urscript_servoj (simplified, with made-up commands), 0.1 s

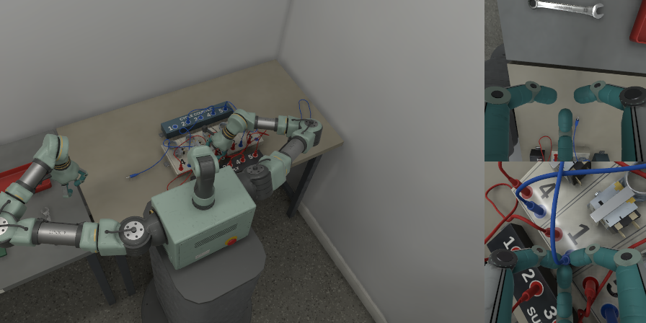R joints 62 70 -75 125 -107 68 -80, 387 -222 50, 9 52 -85, 37 -81 -45, 7, tips 0 -13 131, 13 7 133, -7 3 128. L joints 97 66 -82 121 -125 126 47, 392 329 187, 0 0 -100, 81 58 0, 24, tips 0 20 133, 17 -10 132, -17 -10 133. Torso joints 368. Base. Camera -520 328 1540, 45 -37 -81, -50 -86 11
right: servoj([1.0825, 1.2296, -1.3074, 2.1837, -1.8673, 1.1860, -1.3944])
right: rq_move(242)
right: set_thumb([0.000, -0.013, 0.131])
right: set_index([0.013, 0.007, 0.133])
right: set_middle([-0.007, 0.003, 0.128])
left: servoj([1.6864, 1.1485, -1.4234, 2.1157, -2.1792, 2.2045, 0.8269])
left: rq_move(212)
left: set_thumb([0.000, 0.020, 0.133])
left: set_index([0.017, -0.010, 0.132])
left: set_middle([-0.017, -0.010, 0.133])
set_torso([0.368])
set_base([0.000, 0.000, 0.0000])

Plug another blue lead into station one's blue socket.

right: servoj([1.2335, 1.1232, -1.4150, 2.2303, -2.0937, 1.4542, -1.2511])
right: rq_move(255)
right: set_thumb([0.000, -0.009, 0.129])
right: set_index([0.004, 0.002, 0.127])
right: set_middle([-0.005, 0.003, 0.128])
left: set_index([0.017, -0.010, 0.133])
left: set_middle([-0.018, -0.010, 0.133])
set_base([0.000, 0.000, 0.0004])
